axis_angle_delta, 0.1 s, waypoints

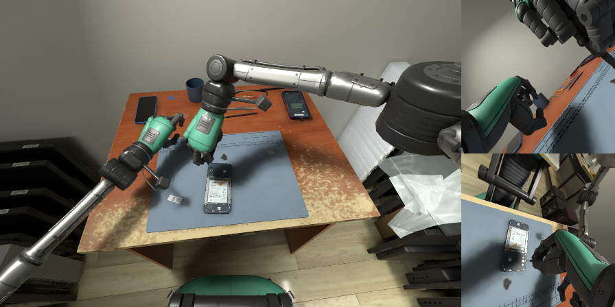R 450 57 843, 13 6 -99, -89 45 -9, 0, tips 12 38 124, 21 48 122, 4 55 123, -9 33 67, -19 34 62. L 570 159 825, 73 -26 -63, -52 38 -76, 10, tips 17 -29 107, 18 -65 108, 6 -43 74, -10 -40 66, -21 -40 60. Base. Head 0 44. Camera 148 0 1259, 60 0 -80, 0 -100 0

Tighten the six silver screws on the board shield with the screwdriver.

right rotation: 0.00 0.01 -1.00 1.3; gripper: 0.0; thumb: -0.1 0.8 -0.3; index: 0.0 -0.1 0.0; middle: 0.1 -0.7 -0.3; ring: 0.0 0.0 0.0; little: 0.1 0.0 0.0
left position: 0.0 0.1 0.0; gripper: 1.0; thumb: 0.0 0.0 0.0; index: 0.0 0.1 0.0; middle: 0.0 0.0 0.0; ring: 0.0 0.0 -0.1; little: -0.1 0.0 -0.1
base: 0.1 0.0 0.0
head: 0.1 0.0
